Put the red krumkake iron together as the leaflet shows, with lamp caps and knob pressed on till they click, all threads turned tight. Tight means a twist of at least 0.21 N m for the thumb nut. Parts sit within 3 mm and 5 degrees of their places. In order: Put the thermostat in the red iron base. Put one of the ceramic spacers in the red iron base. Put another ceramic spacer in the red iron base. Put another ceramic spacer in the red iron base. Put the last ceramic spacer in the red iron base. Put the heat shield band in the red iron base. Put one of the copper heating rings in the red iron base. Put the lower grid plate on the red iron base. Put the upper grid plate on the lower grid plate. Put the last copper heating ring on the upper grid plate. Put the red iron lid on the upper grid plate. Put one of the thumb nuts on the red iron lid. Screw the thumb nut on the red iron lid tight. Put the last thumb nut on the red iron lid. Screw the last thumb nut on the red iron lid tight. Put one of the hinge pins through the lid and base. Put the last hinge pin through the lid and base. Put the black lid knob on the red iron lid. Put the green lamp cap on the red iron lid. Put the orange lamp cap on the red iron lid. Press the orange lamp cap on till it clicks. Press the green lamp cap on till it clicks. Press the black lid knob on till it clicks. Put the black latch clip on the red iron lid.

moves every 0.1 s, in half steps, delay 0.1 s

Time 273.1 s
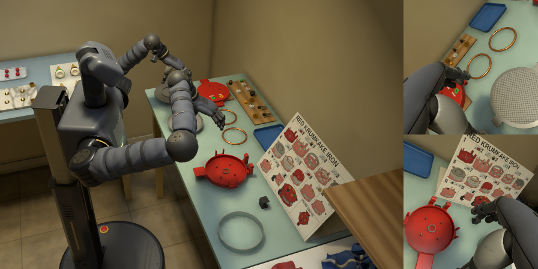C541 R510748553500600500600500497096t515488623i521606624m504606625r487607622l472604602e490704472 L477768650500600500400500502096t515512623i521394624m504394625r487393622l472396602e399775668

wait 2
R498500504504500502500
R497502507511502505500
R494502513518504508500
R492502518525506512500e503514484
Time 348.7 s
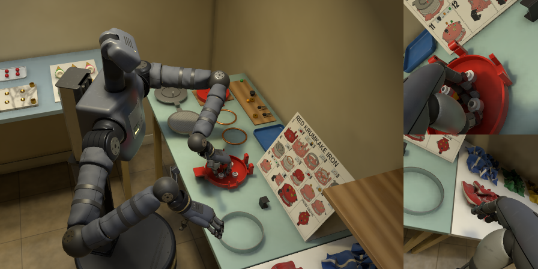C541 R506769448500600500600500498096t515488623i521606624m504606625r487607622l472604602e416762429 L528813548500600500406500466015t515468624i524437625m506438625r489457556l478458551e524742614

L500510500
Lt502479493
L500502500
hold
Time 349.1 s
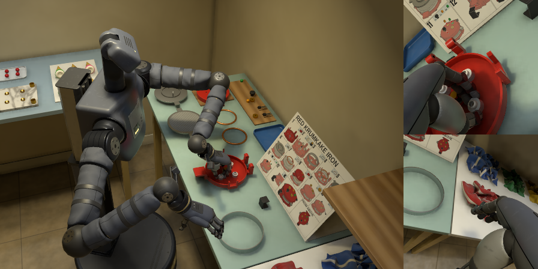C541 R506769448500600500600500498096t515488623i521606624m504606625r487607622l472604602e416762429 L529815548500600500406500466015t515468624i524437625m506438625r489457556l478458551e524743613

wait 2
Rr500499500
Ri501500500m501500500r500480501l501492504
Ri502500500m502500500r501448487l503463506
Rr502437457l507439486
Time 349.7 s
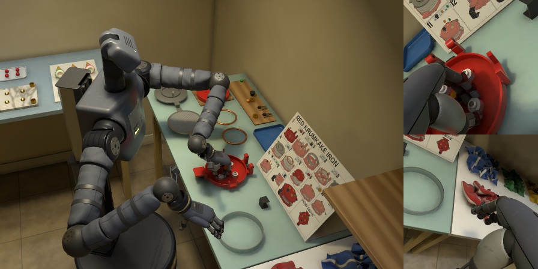C541 R506769448500600500600500498096t515488623i522605624m505606625r488583622l473592607e416762429 L528815548500600500406500466015t515468625i524437625m506438625r489457556l478458551e524743613

Ri502500500r502457447l507445457
Rr502485460l505472453
Rr501498486l501496471
Rr500500498l500501493
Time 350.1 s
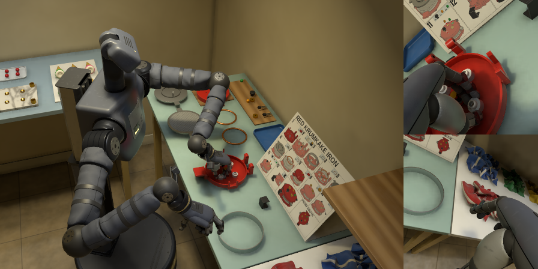C541 R506769448500600500600500498096t515488623i524605624m506606625r490540570l479538565e416762429 L528815548500600500406500466015t515468625i524437625m506438625r489457556l478458551e524743613

R501502502t500504501i500493501m500496500r500500497l500501497 Lt501484495i498510497m500507497
R506514514t500512501i500485501m500488500 Lt500495499i499503499m500503499
R515530529t500511501i500486501m500488500 Lt500501500i500499500m500499500
R525550546500502500500t500513500i500489500m500488500 Lt500502500i500498500m500498500
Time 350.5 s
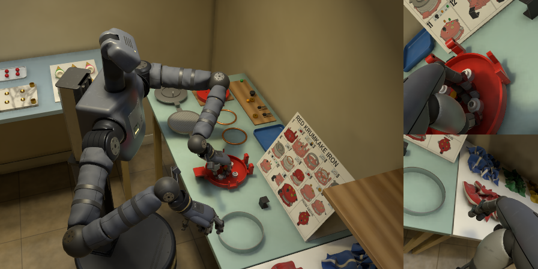C541 R507771449500600500600500498086t515495624i524594626m506599625r490540567l479539560e416762429 L528815548500600500406500466016t514469625i524437626m507437625r489457556l478458551e524743613

R531564560t500512500i500489500m500488500 Lt501503500i500497500m500497500
R536570566t500513500i500489500m500488500 Lt500503500i500496500m500496500
R539572569501502498500t500513500i500489500m500488500 L499498502
R539574571t500512500i500488500m501488500 L499478502t500502500i500499500m500499500r500501502l500501501
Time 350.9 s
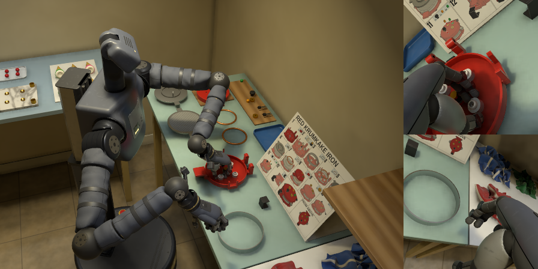C541 R515787464500600500600500497054t515512624i524579626m506582625r490540567l479539560e425770431 L528815548500600500406500466025t515472625i524432626m506433625r489457556l478458551e524743613

R537574570500502500500t500510500i500488500m501488500 L501458504500502500500r500502506l501502505e501470513
R534570565500502500500t500509500i500494500m500488500e543564539 L505444526500506500500r500502504l500501504e500456537
R530562558t500508500i500495500m500495500e537558539 L508442554500512500500r500502507l501501506e497454570
R523546546t500503500m500495500 L511452582499516502500e491460601
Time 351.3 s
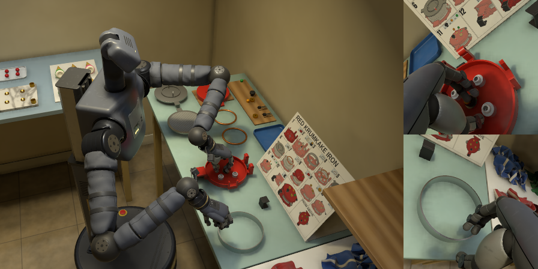C541 R522801476500600500600500496032t515522624i524569626m506569625r490540567l479539560e433780437 L529805552501600500405501469025t515473625i524433626m506433625r490459560l478460555e524738617

R516530531t500503500 L513464597499520502500r500501505l501501504e481468621
R508516517t500503499i500497499m500497499r500500499 L515470602500522500500e469474628
Rt501510497i499494498m500494498r500500497l500500498 L515470602500522500500e455478633
Rt500501500i500500499m499500500r500500499l500499500 L514470601502522501500e442484635
